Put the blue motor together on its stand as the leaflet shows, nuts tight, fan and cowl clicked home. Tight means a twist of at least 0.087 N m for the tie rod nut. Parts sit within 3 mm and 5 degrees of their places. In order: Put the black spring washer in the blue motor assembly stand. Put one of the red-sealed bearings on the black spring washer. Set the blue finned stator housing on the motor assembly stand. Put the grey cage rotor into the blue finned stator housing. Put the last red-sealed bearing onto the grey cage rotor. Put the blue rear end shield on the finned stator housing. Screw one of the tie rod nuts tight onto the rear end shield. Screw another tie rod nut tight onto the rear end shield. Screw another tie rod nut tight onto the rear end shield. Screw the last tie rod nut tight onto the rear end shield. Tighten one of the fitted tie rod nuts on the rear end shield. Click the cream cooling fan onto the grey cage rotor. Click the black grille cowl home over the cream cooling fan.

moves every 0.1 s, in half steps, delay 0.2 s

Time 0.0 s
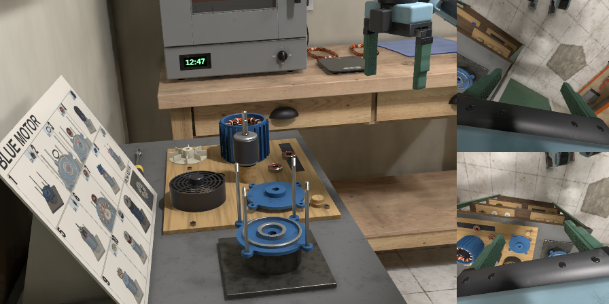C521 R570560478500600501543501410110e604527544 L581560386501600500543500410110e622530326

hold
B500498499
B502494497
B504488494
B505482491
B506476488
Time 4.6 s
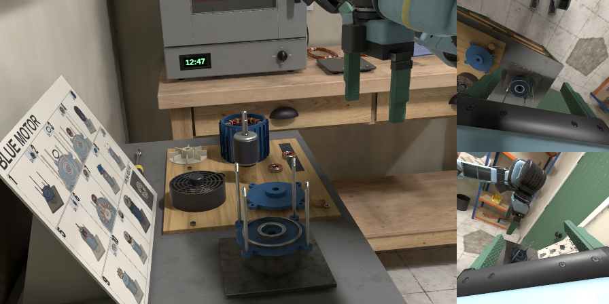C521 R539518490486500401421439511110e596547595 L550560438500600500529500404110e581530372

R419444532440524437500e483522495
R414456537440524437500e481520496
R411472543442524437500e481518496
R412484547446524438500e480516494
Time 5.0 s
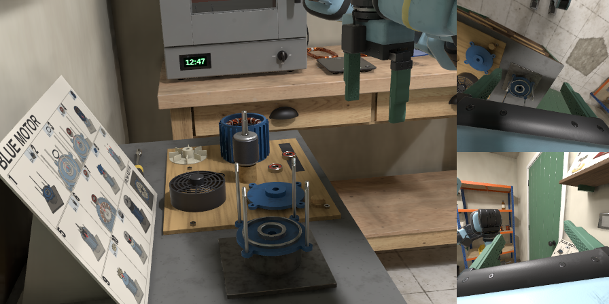C521 R521506496461469413410494543110e593551594 L550560438500600500529499404110e581530372

R414498547448524437500e476516493
R416514547450524439500e476512491 Le502498500
R421530543454522438500e476508491 Le502500500
R431540539458522439500e475504489 Le502500500
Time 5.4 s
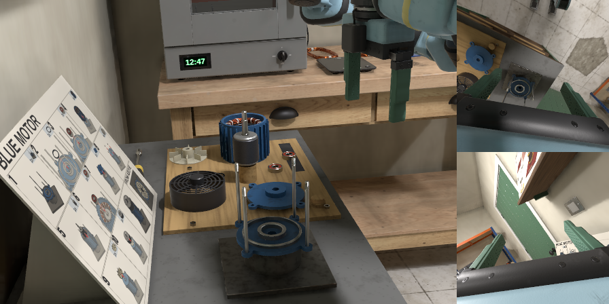C521 R502505506431466436430553548110e589554593 L550560438500600500529499404110e581530372

R440556533462522438500e473504489
R451568527466524438500e475498489 Le502498500
R461578520468524435500e475496489
R475582516472524436500e475492487 Le502498500
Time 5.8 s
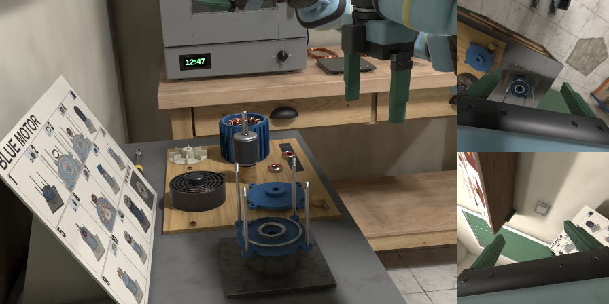C521 R489517514411489457471589535110e583555590 L550560438500600500529499404110e582529372

R484590514474524436500e475490487
R492590512471526432500e472486483 Le498504502
R496596509464530426500e465484481
R501592504458536425500e464480475 Le500502500
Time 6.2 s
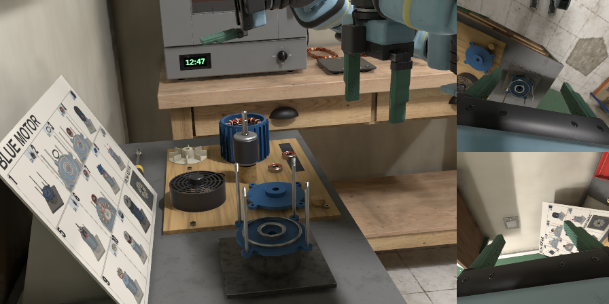C521 R485536517408527472523596515110e578553587 L550560438500600500529500404110e582529372

R504582501456540430500e464478473
R508566500460542439500e468476472
R510554498464544444500e468476472
R514546499468546447500e469476472
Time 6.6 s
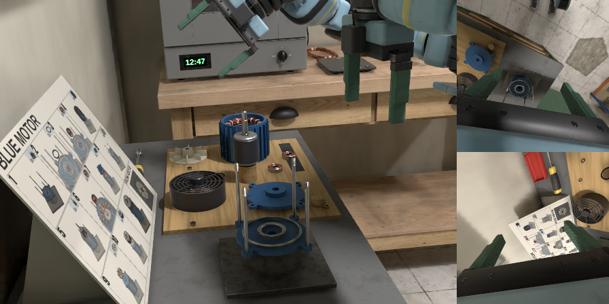C521 R485554517426564482567570474110e571548582 L550560438500600500529499404110e582529372

R518538498474546452500e474476475
R520528498478544456500e479472476
R522520497481544459500e481476477
R524514499486544462500e480476476
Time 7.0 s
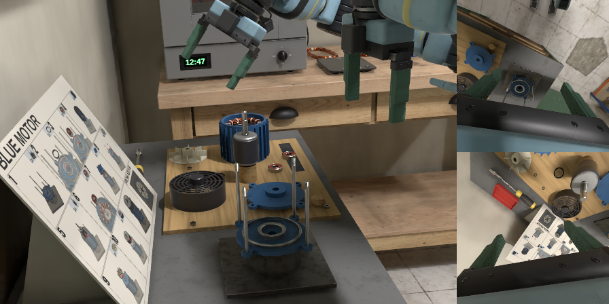C521 R489562517449585488571534439110e565543576 L550560438500600500529499404110e582529372

R525508501489542466500e485476479
R525504501491540469500e488476480
R525500501494538471500e488478480
R523496501497536474500e490478482
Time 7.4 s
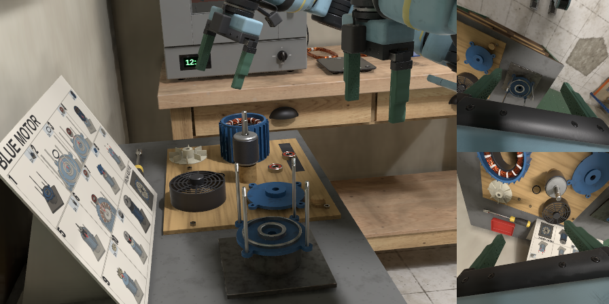C521 R494564517470595493554511416110e562538572 L550560438500600500529499404110e582529372

R521492502499534478500e492480483
R518492500500530480500e492476481
R516490501500528482500
R516490501501524484500
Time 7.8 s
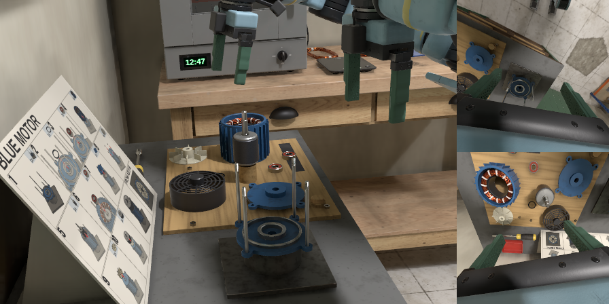C521 R499563517486599497532501405110e560533568 L550560438500600500529499404110e582529372

R515490501501520487500
R513490501502518489500e498484490
R511492502502516491500e500484492
R508494500501512494500e499492494
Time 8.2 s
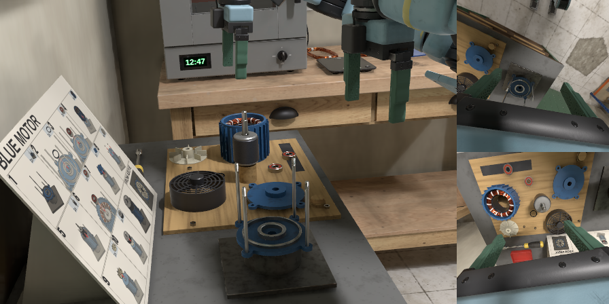C521 R502561518496600499516500401110e559530565 L550560438500600500529499404110e582529372

R504496501501508496500e499496496
R502496500
R502498500500500498500
hold
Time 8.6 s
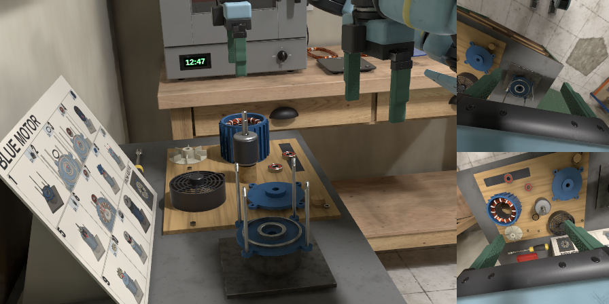C521 R503560518499600500509500400110e559529564 L550560438500600500529499404110e582529372

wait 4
R498500502
hold
hold
hold
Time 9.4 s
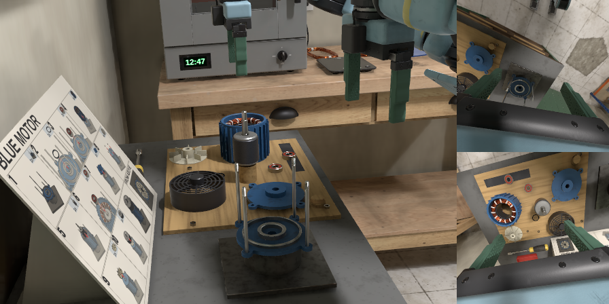C521 R503560518500600500510500400110e559529564 L550560438500600500529499404110e582529372

R489524498500526500460 L503500487e505496487
R477552497500552500460 L508500472e516482470
R466578495500568500460 L514500452e530472449
R462592496500576502460 L518500433e543464434
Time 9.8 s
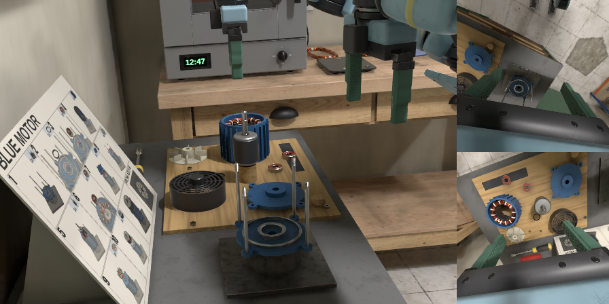C521 R501565518500600500490500400092e558530564 L551560435500600499529499404110e583528369

R465600497500574502465 L523500417e549472424
R469602496498564502500 L526498409e550490420
R475604497498554502500 L527500404
R479602498500544500500 L527500406
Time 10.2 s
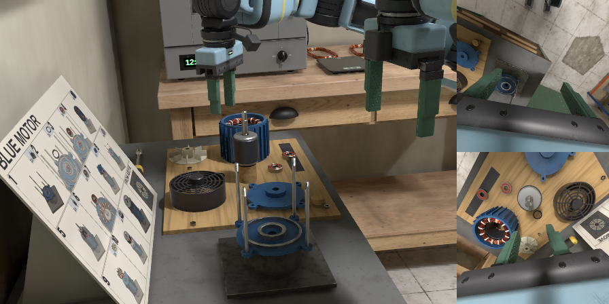C521 R493586517500600500441500419042e554537562 L556560418500600500529500404110e593523353

R485590499500530500500e488528492 L527500415
R491576498498516502500e493522497 L523500424
R496556499498508502500e493518497 L517498445
R500542500 L511500465
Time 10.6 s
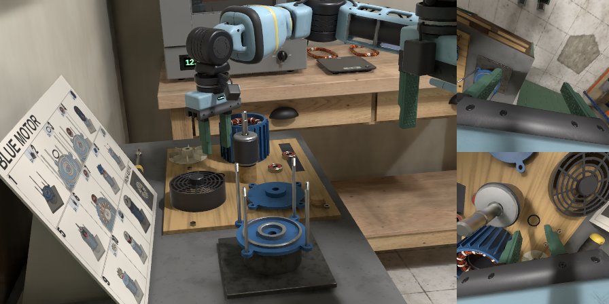C521 R490606516500600500423500436042e552543561 L562560400500600500529500404110e604526338

R500522500 L505500483
R500508500500500500500
hold
hold
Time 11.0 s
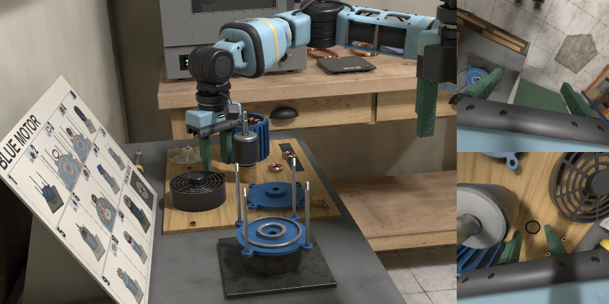C521 R490611516500600500422500437042e551546561 L563560395500600500529500404110e607527335

hold
hold
L498500502
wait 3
R498514502
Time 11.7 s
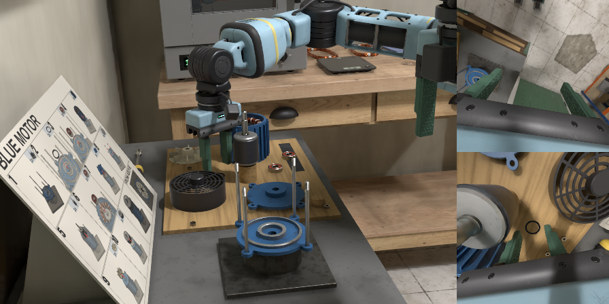C521 R490611516500600500422500437042e551546561 L563560395501600500529499404110e607527335

R499528504
R499534504
R500526500
R500516498
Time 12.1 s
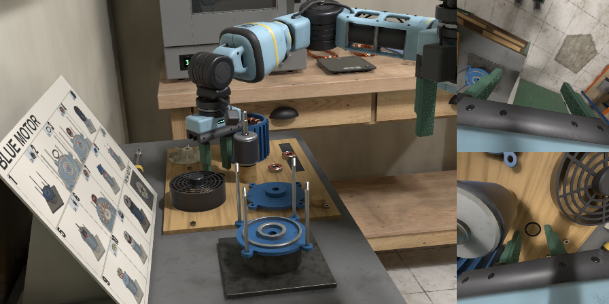C521 R490616517500600500422500437042e551548561 L563560395501600500529499404110e607527335

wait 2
R502506500
hold
R502506500500500500497
R502504498
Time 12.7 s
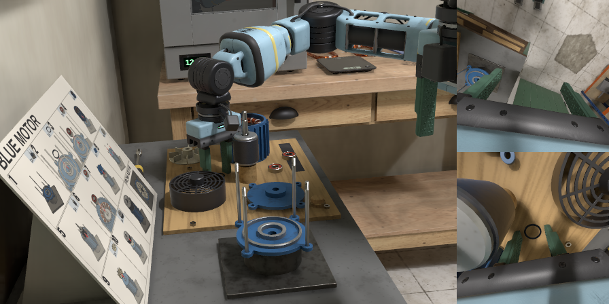C521 R490617517500600500422500437042e551548560 L563560395501600500529499404110e607527335

R502500498500500500497
R500500498500500500497
R500500500500500500497
R500500500500500500497
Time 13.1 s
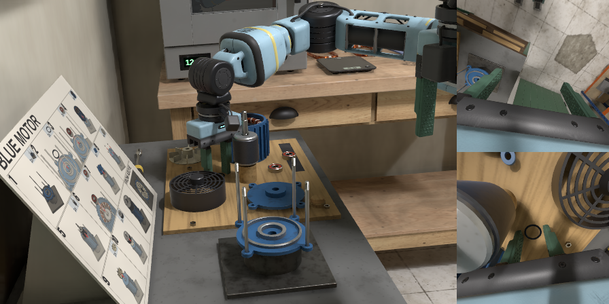C521 R490617517500600500422500437036e551548560 L563560395501600500529499404110e607527335

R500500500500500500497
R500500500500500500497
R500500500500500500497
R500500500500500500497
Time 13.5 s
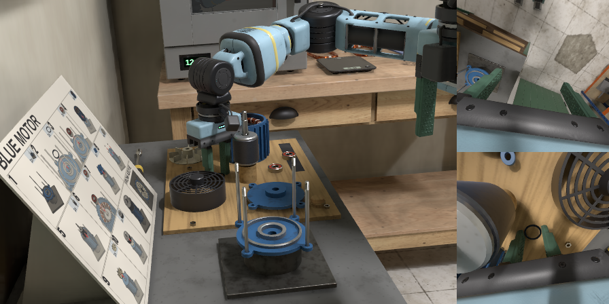C521 R490617517500600500422500437031e551548560 L563560395501600500529499404110e607527335

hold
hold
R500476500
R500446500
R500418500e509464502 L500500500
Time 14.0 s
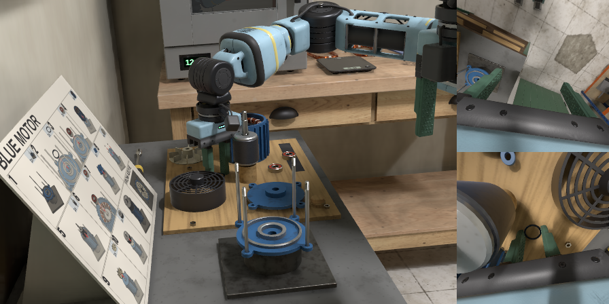C521 R490615517500600500422500437030e551548561 L563560395501600500529499404110e607527335

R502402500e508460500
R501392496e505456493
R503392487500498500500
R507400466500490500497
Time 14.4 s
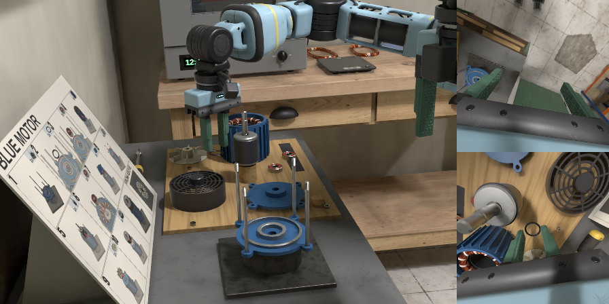C521 R490595516500600500422500437028e553539561 L563560395500600500529499404110e607527335

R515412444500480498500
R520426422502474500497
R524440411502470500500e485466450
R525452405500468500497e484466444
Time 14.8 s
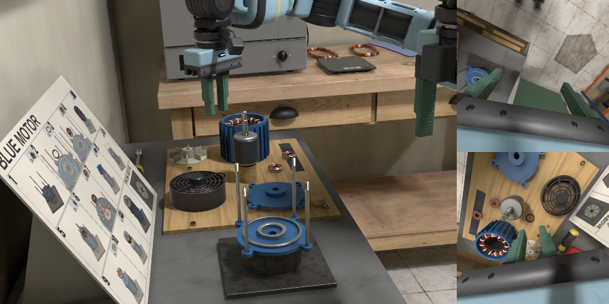C521 R493576505499600500431500427022e551532554 L563560395501600500529499404110e607527335

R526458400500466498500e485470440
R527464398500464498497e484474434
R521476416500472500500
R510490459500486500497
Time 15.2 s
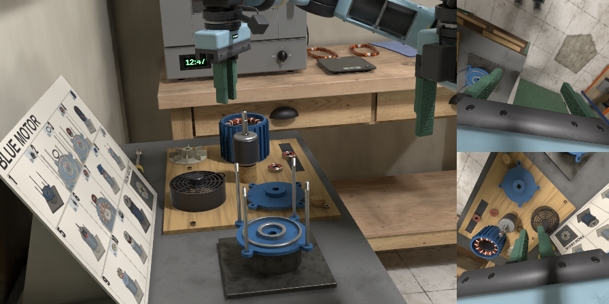C521 R499566484500600500452500412016e548525541 L563560395501600500529499404110e607527335

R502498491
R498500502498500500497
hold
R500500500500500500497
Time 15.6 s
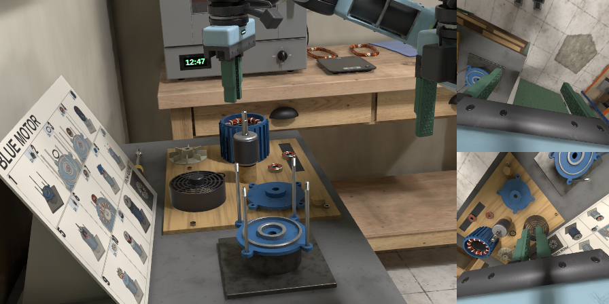C521 R500565479500600500458500409009e547524537 L563560395501600500529499404110e607527335

hold
R500500500500500500540
R495500517500506500500
R489500543500516500500
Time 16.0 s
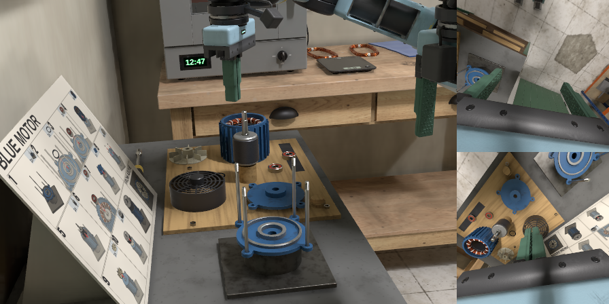C521 R500565479500600500458500409009e547524537 L563560395501600500529499404110e607527335

R482504569500524500500
R479510586500530500500
R479522592500532500500e518516555
R479536592500532500500e518520554
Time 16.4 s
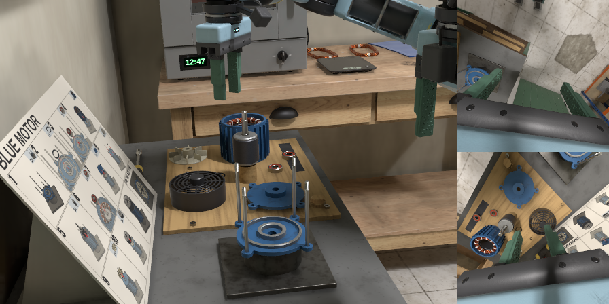C521 R497565492500600500443500418042e549526545 L563560395500600500529499404110e607527335

R479550584500530500500e517526550
R481566574500526500500e511534543
R485580556500520500500e510536537
R488592541500516500500e508534529
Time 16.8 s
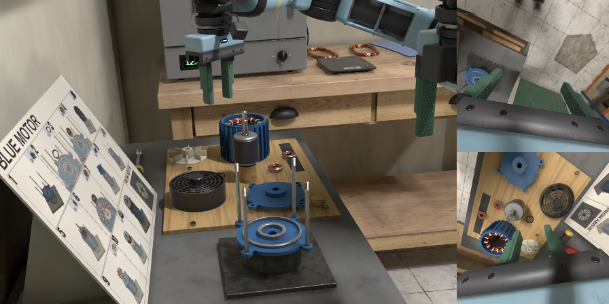C521 R492576510500600500426500432042e552532556 L563560395500600500529499404110e607527335

R493596526
R497596513500504500500
R499588504
R500574502
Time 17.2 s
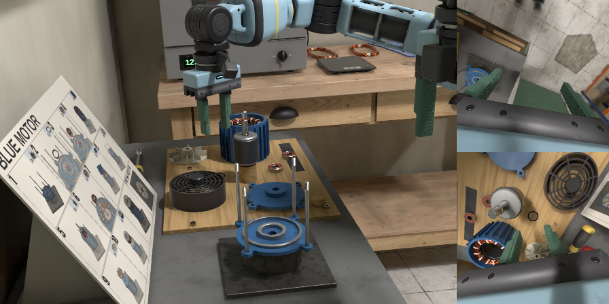C521 R490597516501600500421500438042e553540561 L563560395501600500529499404110e607527335

R500558500500500502500
R500542500
R500524500
hold
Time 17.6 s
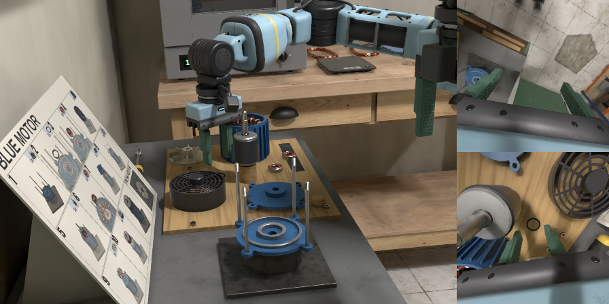C521 R490610517500600500421500439042e552546561 L563560395501600500529499404110e607527335

R500502500
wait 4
R500498498
hold
R500500498
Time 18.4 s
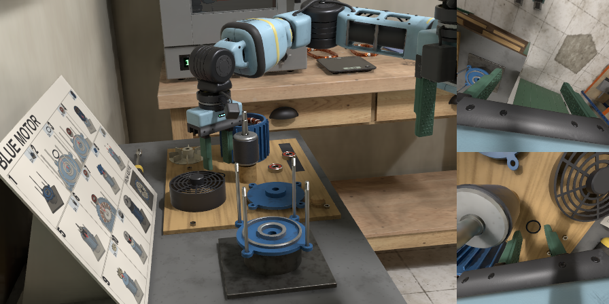C521 R490611517500600500421500439042e552546561 L563560395501600500529499404110e607527335

hold
hold
R498516502
R498530502e495506497
R498534502e495506495
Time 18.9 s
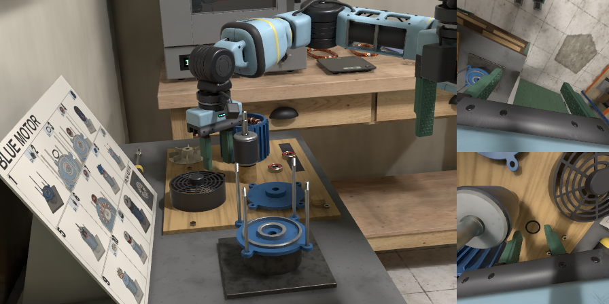C521 R490611516500600500421500439042e552547561 L563560395501600500529499404110e607527335

R500528500
R502516500
R500506500
hold
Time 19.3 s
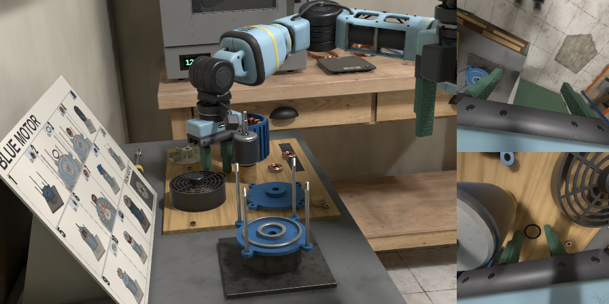C521 R490617517500600500421500439042e551548561 L563560395501600500529499404110e607527335

hold
R502504500500500500497
R502502500
hold
R500500498500500500497
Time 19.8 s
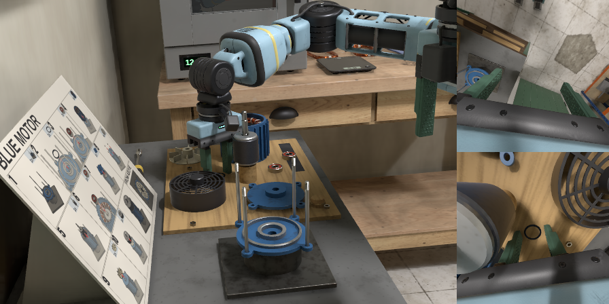C521 R490617517500600500421500439039e551548561 L563560395501600500529499404110e607527335

hold
R500500500500500500497
hold
R500500500500500500497
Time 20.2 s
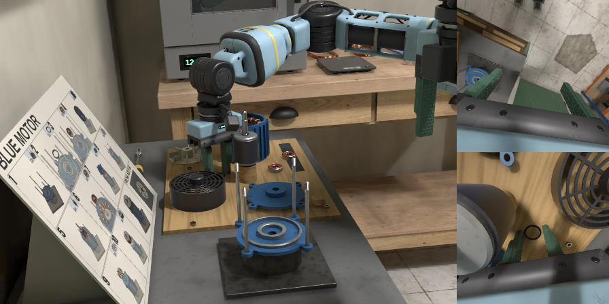C521 R490617516500600500421500438033e551548560 L563560395501600500529499404110e607527335

hold
R500500500500500500497
hold
R500496500
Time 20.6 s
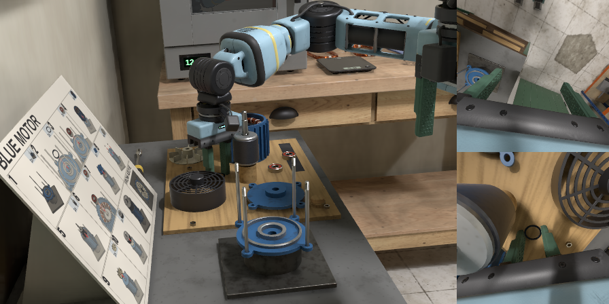C521 R490617516500600500421500438030e551548560 L563560395501600500529499404110e607527335

R500476500
R500448500
R500420500
R500400500e505458497
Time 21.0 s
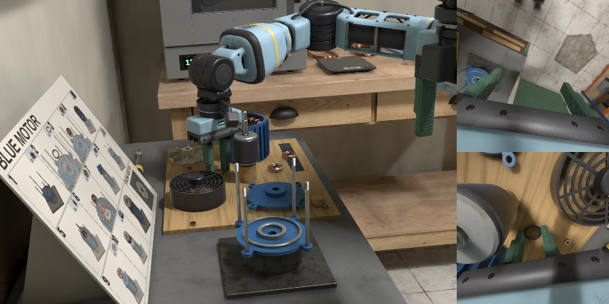C521 R490612517500600500421500438030e552546561 L563560395501600500529499404110e607527335

R502390498
R502390491500498500500
R507396474500492498500
R512404452500484498500
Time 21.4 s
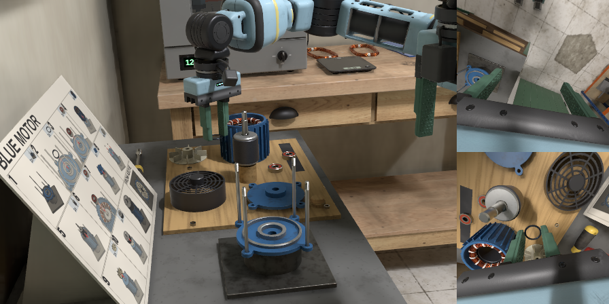C521 R490589516499600500422500438030e553537560 L563560395501600500529499404110e607527335

R518418431502476500500e489456457
R521432416500472500500e488458452
R523448405500468500500e484470446
R526460400500464500500e483472440
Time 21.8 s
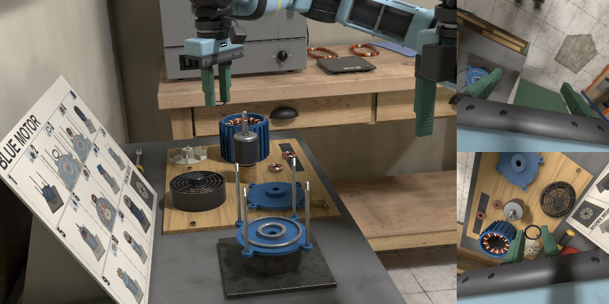C521 R494571502500600500433500426030e551529552 L563560395500600500529499404110e607527335

R527468396500464500500
R529476394500464500500
R528486392500464498500
R528490392500462500500
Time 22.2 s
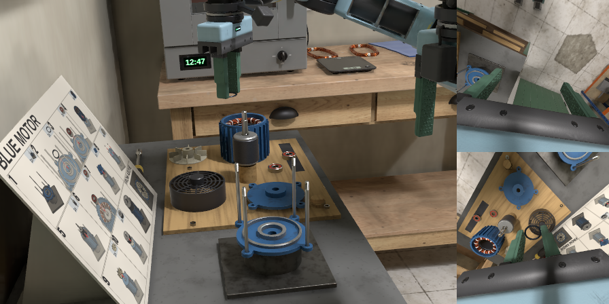C521 R500563480500600500455500411030e547524538 L563560395501600500529499404110e607527335

R528496392500462500500e492488424
R528502392500462500500e493492418
R528508392500462500500e494500415
R528516392500464500500e498504415
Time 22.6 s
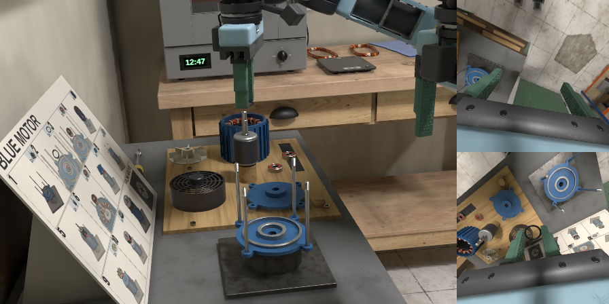C521 R506562457500600501482501402030e545522521 L563560395501600500529499404110e607527335

R525530398498466500500
R524548411498470500500
R514576448500482500500
R505596483
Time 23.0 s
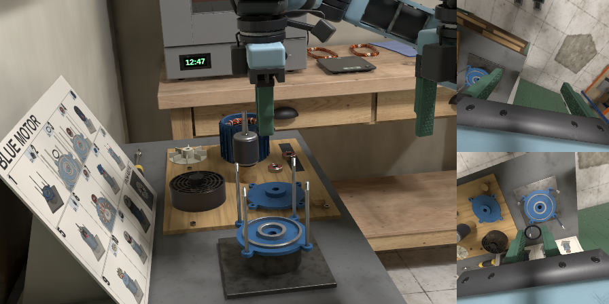C521 R512569435500600500508500400030e545525503 L563560395501600500529499404110e607527335

R498598500498498500500e484538510
R498584502
R500562502
R500544500
